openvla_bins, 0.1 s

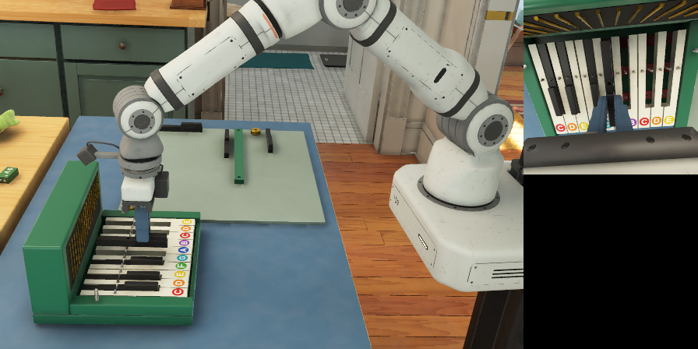R -205 99 1079, -5 88 47, -4 -47 88, 10. Camera 1571, 5 -88 -47

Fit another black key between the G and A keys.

128 128 128 128 128 128 0
